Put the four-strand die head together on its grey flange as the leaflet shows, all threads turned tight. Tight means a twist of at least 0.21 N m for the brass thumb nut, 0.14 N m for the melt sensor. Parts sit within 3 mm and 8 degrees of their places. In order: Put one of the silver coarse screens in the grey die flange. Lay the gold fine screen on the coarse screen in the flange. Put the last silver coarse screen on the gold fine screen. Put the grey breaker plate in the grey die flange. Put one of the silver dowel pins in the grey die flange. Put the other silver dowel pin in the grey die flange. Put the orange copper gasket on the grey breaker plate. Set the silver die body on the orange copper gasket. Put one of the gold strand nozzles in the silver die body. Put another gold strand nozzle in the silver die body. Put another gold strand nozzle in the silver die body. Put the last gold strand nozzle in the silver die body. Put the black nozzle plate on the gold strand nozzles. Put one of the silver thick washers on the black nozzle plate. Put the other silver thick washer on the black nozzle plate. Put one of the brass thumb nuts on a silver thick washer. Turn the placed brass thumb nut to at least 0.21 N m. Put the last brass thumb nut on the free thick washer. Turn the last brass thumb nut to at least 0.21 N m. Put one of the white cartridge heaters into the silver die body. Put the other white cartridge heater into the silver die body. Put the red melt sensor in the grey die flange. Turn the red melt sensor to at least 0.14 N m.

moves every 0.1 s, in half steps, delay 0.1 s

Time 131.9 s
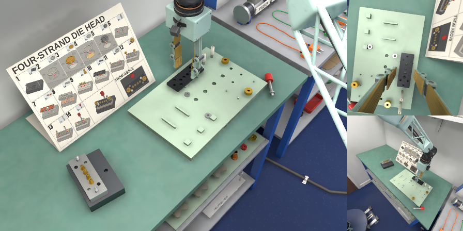C553 R509741488500600499426501567066e550590401

hold
hold
R498516499
R498530499
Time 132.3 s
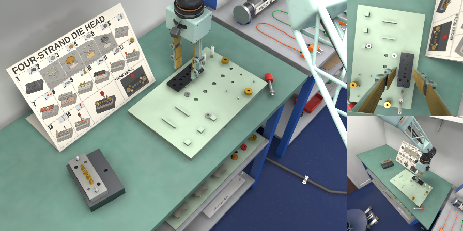C553 R510742488500600500426500567066e549589400

R500536500
R500524500
R500514500
R500510500
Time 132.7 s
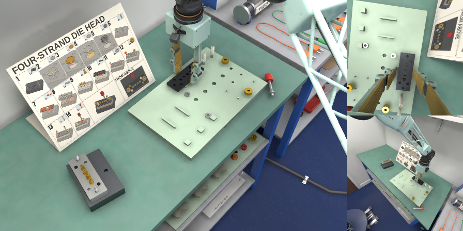C553 R509748488500600500426500567066e549593402

hold
hold
R500500500500502500460
R500500500500502500460
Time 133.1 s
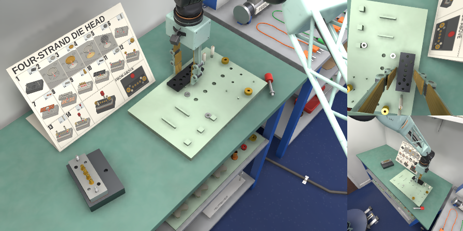C553 R509749488500600500426500567066e548593402

R500500500500500500460
R500500500500500500460
R500500500500500500490
R500500500500500500490
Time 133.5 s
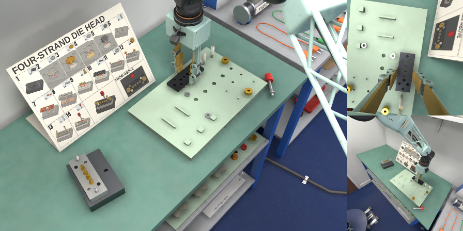C553 R509749488500600500426500568053e548593402

R500500500500500500490
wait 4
R499484497
R493468490500498500500
R478456470500490500500
R461458447501482498500
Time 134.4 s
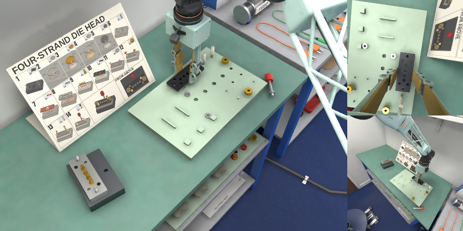C553 R509747487500600500426500567053e549591401

R446468427501474498500
R437478412498468499500
R434484408496466498500
R434484408496466498500
